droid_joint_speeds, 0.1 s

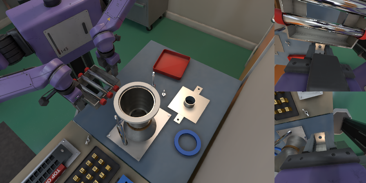R joints 113 56 74 136 -49 -100 6, 345 -152 176, 0 0 -100, -98 -22 0, 32. L joints 141 24 56 135 -40 -65 27, 299 56 175, 0 -1 -100, -98 -22 0, 32. Torso joints 740. Base. Camera 805 -171 823, -45 31 -84, 65 76 -6

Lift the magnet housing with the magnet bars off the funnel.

[-0.42, -0.06, -0.20, -0.09, -0.67, 0.30, -0.09, 0.77, -0.35, -0.31, -0.29, -0.08, -0.66, 0.44, 0.16, 1.00, -0.002, 0.000, 0.000, 0.00]
